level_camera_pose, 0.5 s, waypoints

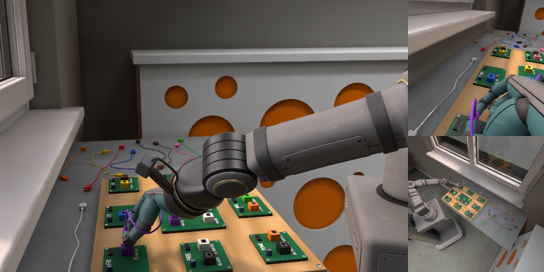R -116 286 606, -65 75 -9, -13 1 99, 2, tips 15 30 90, 15 51 92, 5 38 54. Base. Camera 1133, 0 22 98, 100 1 0
R471571402435575491487501599002t500500500i500500500m500500500 B500500500

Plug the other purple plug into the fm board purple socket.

R471573402435575491480495598000t503519488i504481488m500500499
